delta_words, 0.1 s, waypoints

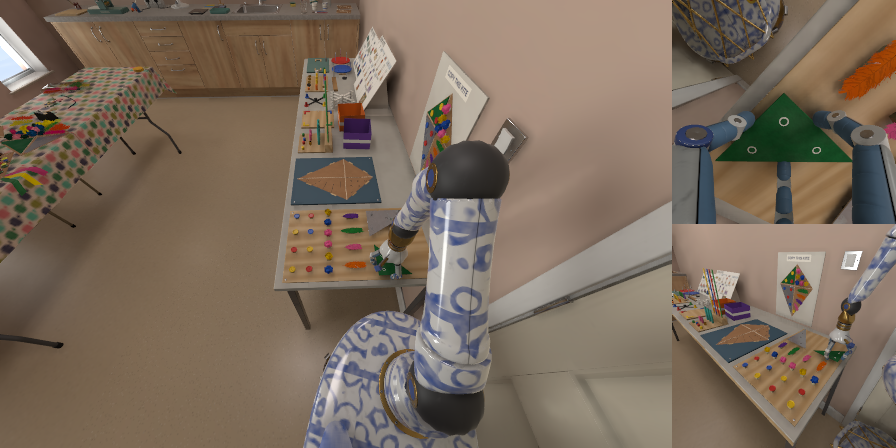R 190 751 374, -1 100 2, -30 -2 95, 74, tips 0 -45 147, 39 22 147, -38 22 147. Base. Camera 1519, 0 80 60, 100 0 0

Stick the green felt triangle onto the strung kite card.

R up 34 close 14t500502500i497498500m503498500
